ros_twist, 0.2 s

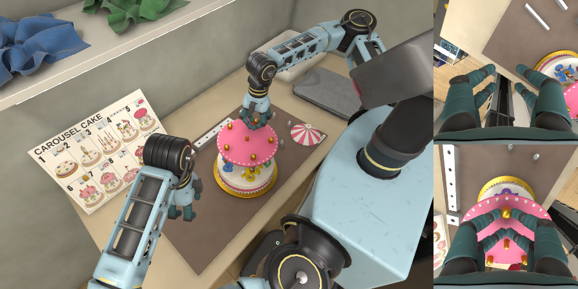R 392 -148 1070, 0 4 -100, -98 -22 -1, 12, tips 18 -14 131, 19 15 131, -19 7 128, -19 -6 128. L 342 221 1118, 0 0 -100, 51 -86 0, 32, tips 19 24 131, 19 -24 131, -19 -24 131, -19 24 131. Base. Camera 108 334 1664, 43 -44 -79, -76 -65 -6

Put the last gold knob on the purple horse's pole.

right_twist: {linear: {x: -0.002, y: -0.002, z: -0.003}, angular: {x: 0.00, y: 0.00, z: 0.00}}
right_gripper: {position: 0.000}
right_thumb: {thumb_x: 0.000, thumb_y: 0.000, thumb_z: 0.000}
right_index: {index_x: 0.000, index_y: 0.000, index_z: 0.000}
right_middle: {middle_x: 0.000, middle_y: 0.000, middle_z: 0.000}
right_ring: {ring_x: 0.000, ring_y: 0.000, ring_z: 0.000}
left_twist: {linear: {x: 0.000, y: 0.000, z: 0.000}, angular: {x: 0.00, y: 0.00, z: 0.00}}
left_gripper: {position: 0.032}
left_thumb: {thumb_x: 0.000, thumb_y: 0.000, thumb_z: 0.000}
left_index: {index_x: 0.000, index_y: 0.000, index_z: 0.000}
left_middle: {middle_x: 0.000, middle_y: 0.000, middle_z: 0.000}
left_ring: {ring_x: 0.000, ring_y: 0.000, ring_z: 0.000}
cmd_vel: {linear: {x: 0.000, y: 0.000}, angular: {z: 0.00}}
